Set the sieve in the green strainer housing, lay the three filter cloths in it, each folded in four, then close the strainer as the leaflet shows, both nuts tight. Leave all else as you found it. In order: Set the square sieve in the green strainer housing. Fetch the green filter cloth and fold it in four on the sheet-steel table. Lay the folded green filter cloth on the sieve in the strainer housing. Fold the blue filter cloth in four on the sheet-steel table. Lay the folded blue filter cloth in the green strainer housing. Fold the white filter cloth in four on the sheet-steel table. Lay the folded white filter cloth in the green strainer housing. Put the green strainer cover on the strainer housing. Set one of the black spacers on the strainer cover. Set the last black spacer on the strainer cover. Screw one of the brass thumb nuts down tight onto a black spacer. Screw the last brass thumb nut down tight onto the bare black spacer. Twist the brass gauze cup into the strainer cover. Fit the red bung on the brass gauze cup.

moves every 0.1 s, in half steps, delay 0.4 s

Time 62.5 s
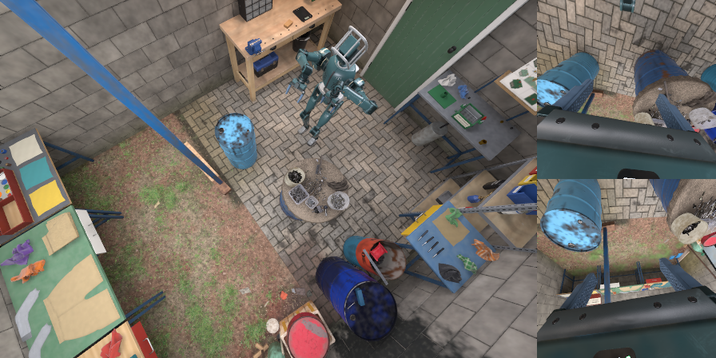C577 R551809489460581456574500433110e571797578 L629836486487599489564500423110e700802462

B568486519
B567486519
B565487519
B562488518
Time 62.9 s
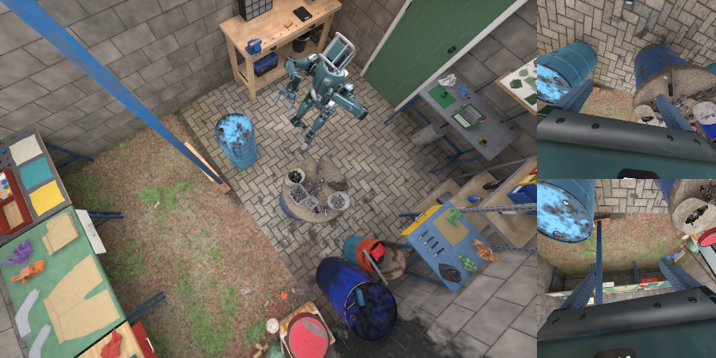C577 R529809465463581454578500438110e545797557 L606835467488599488569500427110e681802449

B558488516
B554488515
B550489514
B545491513
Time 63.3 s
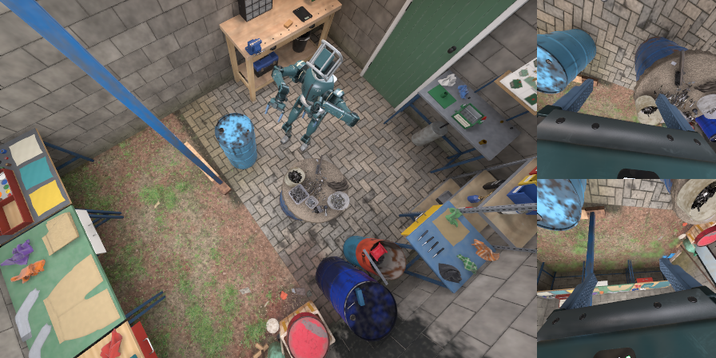C577 R509809442466581452582500442110e520797535 L586836449488599487573500431110e662802435

B538492511
B531494509
B524495507
B517496505
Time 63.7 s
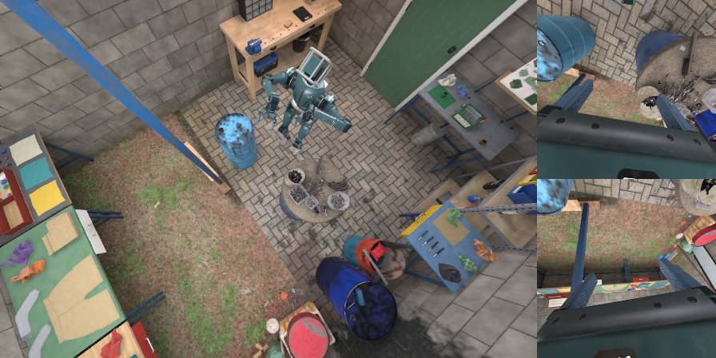C577 R494809422468581450584500446110e501797516 L571836433489599487576500435110e647802422

B510498502
hold
hold
B500500500
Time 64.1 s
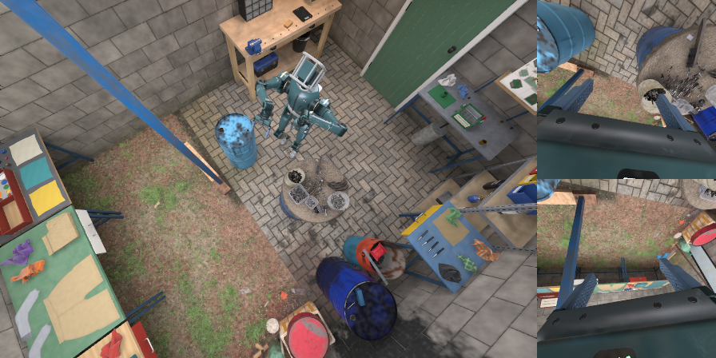C577 R486809410470581450586500449110e490797504 L563836423489599487578500437110e639802415

B507500500
B519500500
B533500500
B545501500
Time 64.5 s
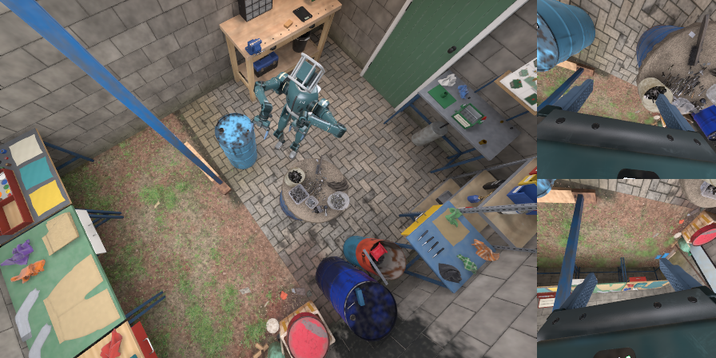C577 R484809407470581449586500449110e488797502 L561836421490599487578500438110e637802413

B553501500
B558501500
B558501500
B553501500
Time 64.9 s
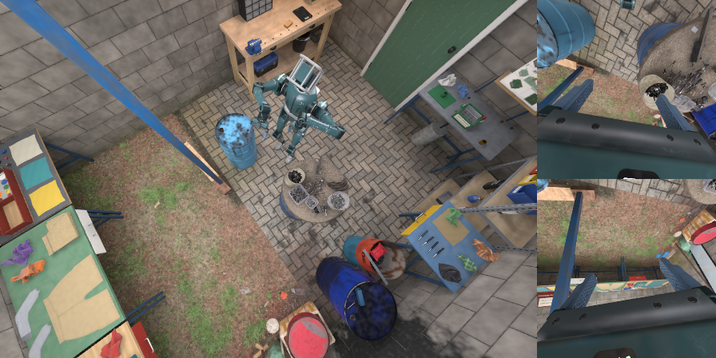C577 R480809402470580449586500449110e483797496 L556835415489598486578500438110e632802407

B545501500
B534500500
B520500500
hold
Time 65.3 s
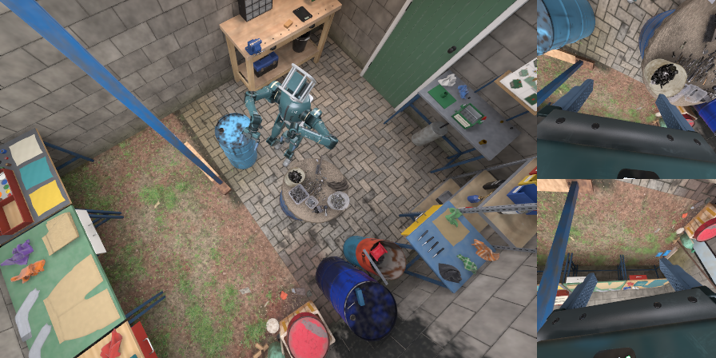C577 R466809384470581449586500449110e468797476 L543836398489599486578500438110e617802388

B500500500
B500500500
B502500500
B504500500
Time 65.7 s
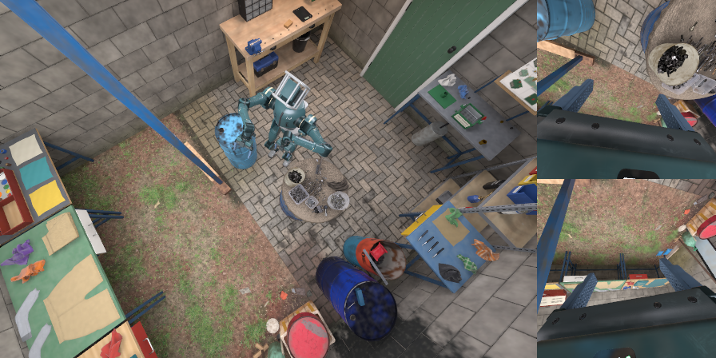C577 R454810369470581450586500449110e458797463 L531836382490599487578500438110e607802375

B505500500
B506500500
B506500500
B507500500
